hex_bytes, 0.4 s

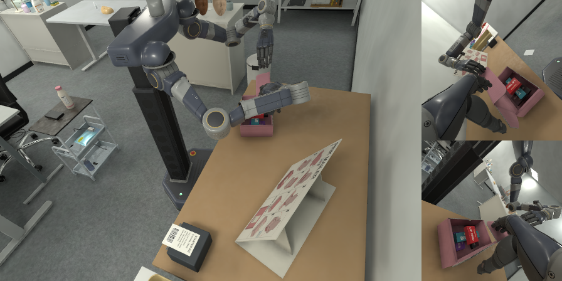R 166 701 861, 6 91 40, -59 -29 76, 91, tips 15 -7 124, 21 100 125, 4 99 125, -13 100 122, -28 98 105. L 174 643 1115, 11 99 -11, 33 7 94, 91, tips 15 7 125, 21 -100 125, 4 -100 125, -12 -100 121, -28 -100 105. Base. Camera 1694, -10 72 69, 99 13 0

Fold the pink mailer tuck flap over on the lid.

80080080080080080013280080080080080080080081280780080080080080080070478F8A285777FB9E0D5800800800800800800800800800800800800800800800800800800
